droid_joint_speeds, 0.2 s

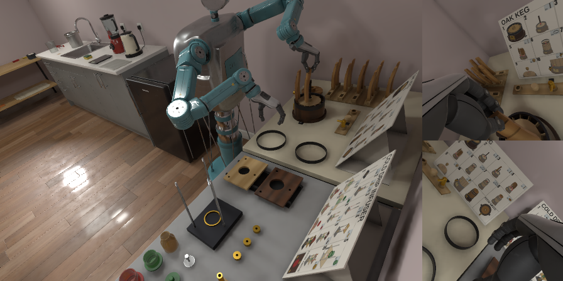R joints 32 65 -34 138 39 -83 57, 412 -271 962, 0 0 -100, 100 0 0, 59, tips 15 10 124, 24 84 125, 6 84 125. L joints 114 12 -106 102 75 -93 123, 489 53 1041, -3 -2 -100, -82 -57 4, 2, tips 15 -39 123, 23 -56 125, 6 -57 125. Torso joints 326. Base. Camera 745 -1104 1575, -51 62 -60, 85 49 -21

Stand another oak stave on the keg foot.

[-0.01, 0.01, 0.01, 0.00, 0.00, 0.01, 0.00, 0.38, 0.000, 0.000, 0.000, 0.000, 0.000, 0.000, 0.000, 0.000, 0.000, 0.00, -0.09, 0.11, 0.30, 0.22, -0.34, 0.64, 1.00, 0.000, 0.000, 0.000, 0.000, 0.000, 0.000, 0.000, 0.000, 0.000, 0.000, 0.000, 0.000, 0.00]
